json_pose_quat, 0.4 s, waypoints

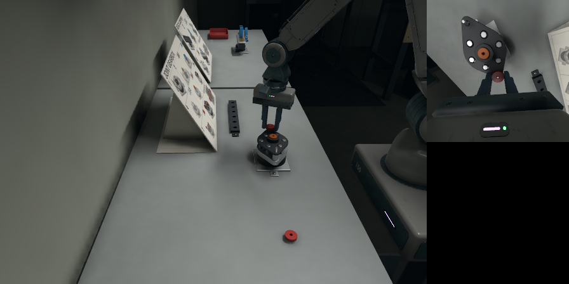R 421 -165 93, 0 0 -100, 92 -38 0, 27. Camera 572 650 563, 2 -84 -55, -100 -2 -1
{"arm": {"position": [0.421, -0.165, 0.093], "rotation": [0.000, -0.832, -0.555, -0.003], "gripper": 0.027}}

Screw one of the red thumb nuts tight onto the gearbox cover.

{"arm": {"position": [0.422, -0.165, 0.092], "rotation": [-0.001, -0.986, -0.168, -0.003], "gripper": 0.000}}
